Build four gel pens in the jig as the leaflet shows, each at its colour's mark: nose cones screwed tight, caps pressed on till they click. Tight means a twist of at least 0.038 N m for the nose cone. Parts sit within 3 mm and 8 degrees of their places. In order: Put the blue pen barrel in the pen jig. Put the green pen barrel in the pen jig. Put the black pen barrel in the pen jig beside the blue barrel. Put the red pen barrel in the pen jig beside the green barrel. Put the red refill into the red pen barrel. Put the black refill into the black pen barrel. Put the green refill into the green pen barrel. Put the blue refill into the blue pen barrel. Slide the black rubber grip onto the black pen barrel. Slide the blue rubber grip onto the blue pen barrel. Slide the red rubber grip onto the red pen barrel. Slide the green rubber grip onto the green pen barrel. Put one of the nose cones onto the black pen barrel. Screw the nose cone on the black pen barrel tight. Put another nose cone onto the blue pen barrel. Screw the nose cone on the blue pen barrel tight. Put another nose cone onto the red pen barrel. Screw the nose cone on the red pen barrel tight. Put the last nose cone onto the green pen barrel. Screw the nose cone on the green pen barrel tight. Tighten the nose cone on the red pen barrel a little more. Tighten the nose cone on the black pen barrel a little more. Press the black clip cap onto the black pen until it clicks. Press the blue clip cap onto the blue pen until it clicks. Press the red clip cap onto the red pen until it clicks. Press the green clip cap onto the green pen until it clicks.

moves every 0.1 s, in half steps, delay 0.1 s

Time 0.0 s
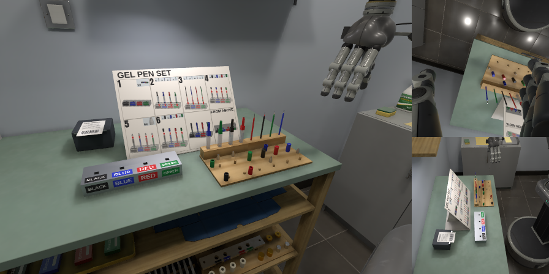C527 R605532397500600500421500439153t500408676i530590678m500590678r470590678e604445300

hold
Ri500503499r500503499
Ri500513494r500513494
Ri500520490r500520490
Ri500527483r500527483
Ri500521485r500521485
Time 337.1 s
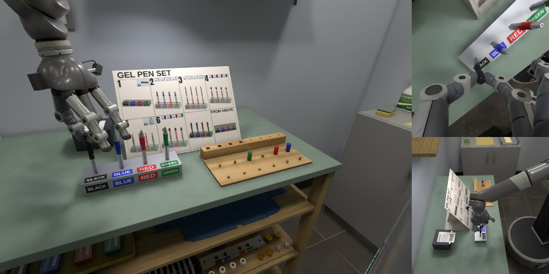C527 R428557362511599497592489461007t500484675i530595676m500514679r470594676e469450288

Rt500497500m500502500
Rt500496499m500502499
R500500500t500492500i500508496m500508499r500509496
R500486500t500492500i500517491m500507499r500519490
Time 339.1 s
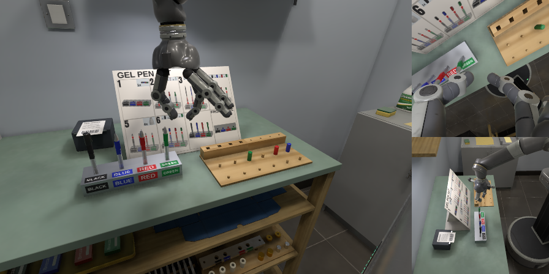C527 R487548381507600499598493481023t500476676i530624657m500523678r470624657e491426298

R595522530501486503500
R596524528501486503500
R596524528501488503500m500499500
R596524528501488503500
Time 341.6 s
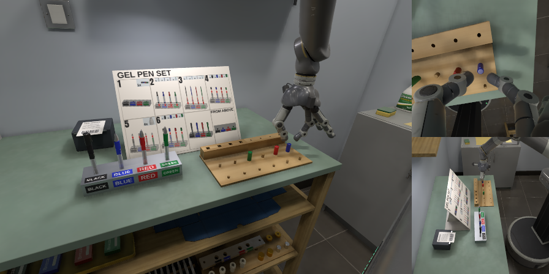C527 R575578408501600500599499512023t500476676i530624657m500522678r470624657e540443343

R500524500502500492500
R502526501
R500526500
R500520500500500500500
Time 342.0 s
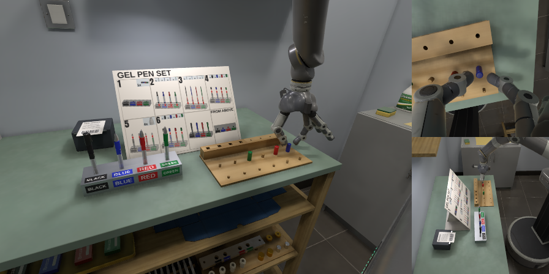C527 R575582409506600501599494512023t500476676i530624657m500522678r470624657e537446344

R498516499
R500508500
hold
hold
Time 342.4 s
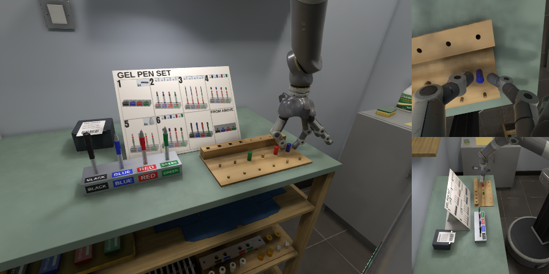C527 R575586409506600501599494512023t500476676i530624657m500522678r470624657e537449345

hold
Rt500507500m500491500
hold
Rm500491500
Rm500494500
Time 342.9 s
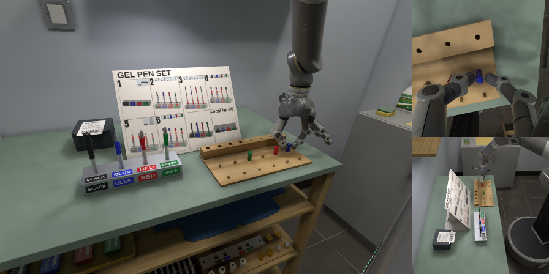C527 R575586409506600501599494512013t500480676i530624657m500516678r470624657e537449345

Rt500505500m500491499
Rt500507500m500488497
Rt500509499m500486496
Rt500511498m500484494
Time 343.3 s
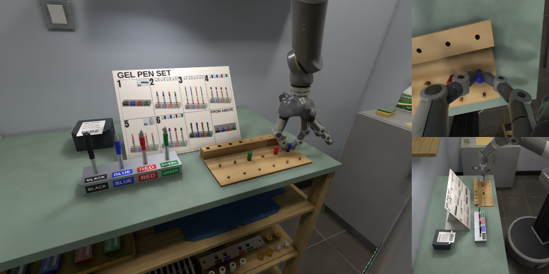C527 R575586409506600501599494512009t500481677i530624657m500513680r470624657e537449345

Rt500512495m500484493
Rt500513493
hold
hold
R500488500t500506498i500500501m500487495
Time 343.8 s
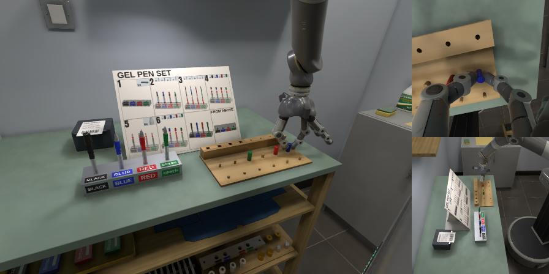C527 R575586409506600501599494512008t500483676i530624657m500514680r470624657e537449345

R496474498t500517493i500496503m500470485r500495504
R481464494t500527486i500493506m500455472r500493506
R461460488498492499500t500531483i500492506m500451467r500492506
R438456484498468499500i500492506r500492506
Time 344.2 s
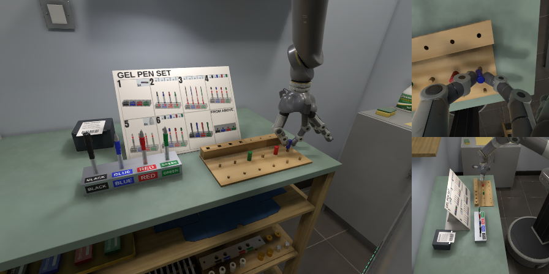C527 R574581408505600501599494512007t500484676i530621660m500513680r470621660e536445343

R420458476500446500500i500492506r500492506
R417460472500432500500t500530484i500492505r500492505
R420464474498426499500i500492505r500492505
R426470477498424499500i500492505r500492505
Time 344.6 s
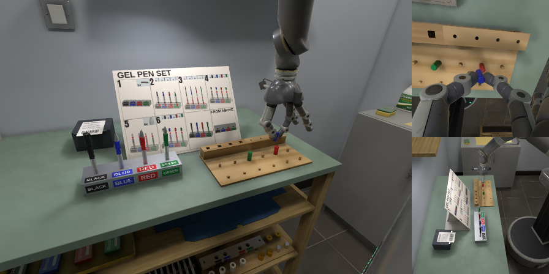C527 R558572403505600503588494547006t500484675i530611667m500514680r470611668e531433335

R431474480499424502500i500492505r500492505
R437474481499424502500i500492504r500492505
R442476481498426499500i500491504r500493503
R442478481498426499500
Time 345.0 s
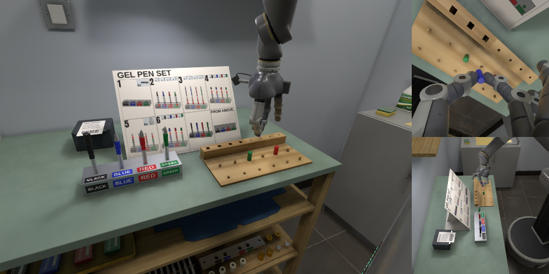C527 R542565398503600506546494589006t500484675i530601673m500514680r470601674e531424328

R442480481499424502500
R443480482499424502500r500498501
R445480483498426499500
R444480485498426499500
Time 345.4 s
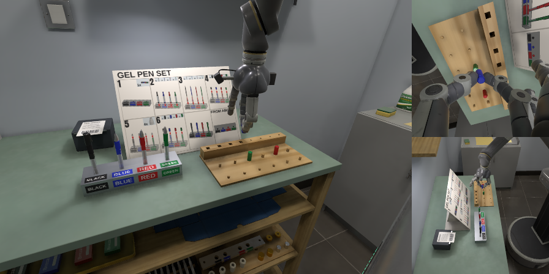C527 R529561394499600506489494599006t500484675i530595676m500514680r470596676e534419323

R445482483499426502500
R449482485499426502500
R449482485500424500500
R444484485500424500500
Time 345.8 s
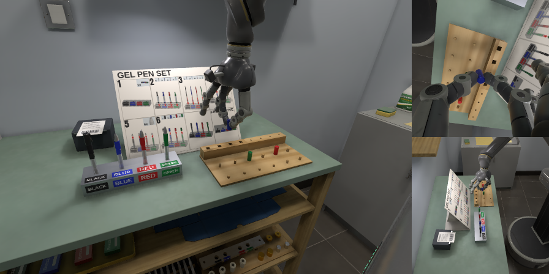C527 R517556391496600505436494576006t500484675i530595676m500514680r470595676e537416321

R445484483499426502500
R447484484499426502500
R447484484498426499500
R444484485500424500500
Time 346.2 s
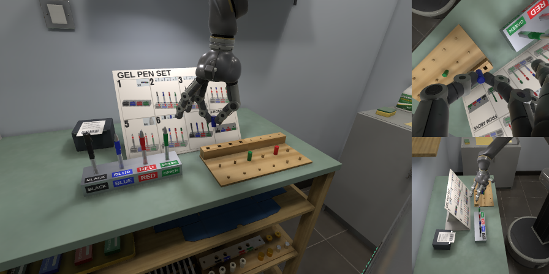C527 R505553387494600502404494528006t500484675i530595676m500514680r470595676e539415321

R442484484500424500500
R443484482500424500500
R441486483500424500500
R439486482500426500500
